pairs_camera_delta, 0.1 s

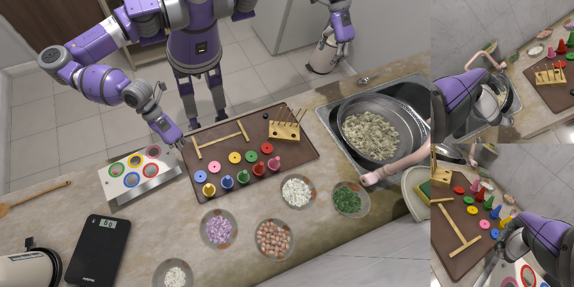R -138 -6 790, 2 43 90, 70 64 -32, 14, tips 15 32 124, 24 61 125, 6 61 125, -10 43 55. L 414 -329 806, 2 44 90, -40 -82 40, 60, tips 15 -9 124, 24 -85 126, 6 -85 125, -10 -40 66. Base. Camera 855, -2 -44 -90

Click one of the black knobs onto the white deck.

R: position x=-31 y=+17 z=-1 rotation rx=-0.7 ry=+1.2 rz=+2.7 grip=-14 thumb thumb_x=+4 thumb_y=+28 thumb_z=-12 index index_x=-3 index_y=-16 index_z=-6 middle middle_x=-1 middle_y=-13 middle_z=-6 ring ring_x=+0 ring_y=+0 ring_z=+0 | L: position x=+0 y=+0 z=+0 rotation rx=+0.0 ry=+0.0 rz=+0.0 grip=+1 thumb thumb_x=+0 thumb_y=+0 thumb_z=+0 index index_x=+0 index_y=+1 index_z=+0 middle middle_x=+1 middle_y=+0 middle_z=+0 ring ring_x=+0 ring_y=+0 ring_z=+0 | base forward=+0 left=+0 turn_left=+0.0
